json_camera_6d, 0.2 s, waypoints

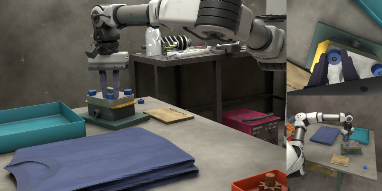R -96 -6 1096, 5 97 22, -97 0 22, 24. Base. Camera 328, -6 -97 -22
{"arm": {"position": [-0.096, -0.006, 1.096], "rotation": [-0.218, 0.227, -0.949, -0.975, -0.003, 0.223], "gripper": 0.024}, "base": [0.000, 0.000, 0.000]}

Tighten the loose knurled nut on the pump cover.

{"arm": {"position": [-0.096, -0.005, 1.096], "rotation": [-0.408, 0.224, -0.885, -0.912, -0.048, 0.408], "gripper": 0.000}, "base": [0.000, 0.000, 0.000]}
